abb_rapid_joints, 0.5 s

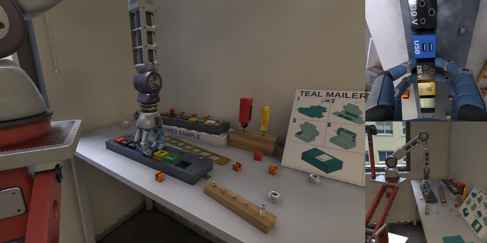R joints 62 46 133 3 1 -3, 402 -335 50, 0 0 -100, 47 -88 0, 33, tips 18 -25 145, 18 24 145, -18 25 145, -18 -24 145. Torso joints 513. Camera -221 -188 324, 88 -39 -25, -41 -91 -1
MoveAbsJ [62.0,46.4,132.8,3.5,1.0,-3.3], vmax, fine, tool0;
g_MoveTo 32.7;
Set_thumb [17.9,-24.7,145.2];
Set_index [18.4,24.0,145.1];
Set_middle [-18.4,24.5,145.2];
Set_ring [-18.4,-24.2,145.3];
Set_torso [513.0];

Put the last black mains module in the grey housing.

MoveAbsJ [62.0,46.4,132.8,3.9,0.9,-3.8], vmax, fine, tool0;
g_MoveTo 38.7;
Set_thumb [17.9,-28.4,145.5];
Set_index [18.4,26.1,145.3];
Set_middle [-18.4,28.2,145.9];
Set_ring [-18.4,-27.6,146.0];
